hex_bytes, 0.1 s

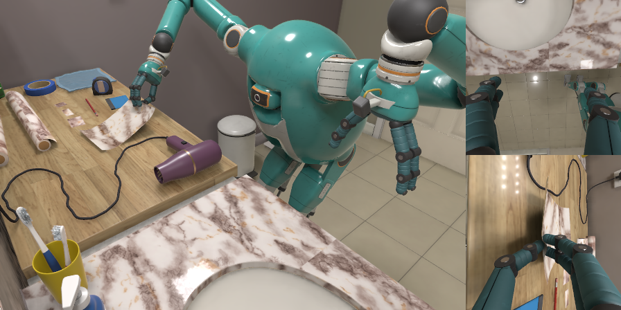R -312 499 1039, -29 65 -71, -50 -73 -47, 0, tips 0 -7 146, 12 7 146, -12 7 146. L 232 336 476, -6 100 -3, -55 -1 84, 126, tips 0 75 145, 12 -74 147, -12 -74 147. Camera 558, 0 56 83, 100 0 0

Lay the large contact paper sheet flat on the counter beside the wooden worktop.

8418CD770800800800FFF800800800800800800800800800800800800800800800000800800800800800800800800800
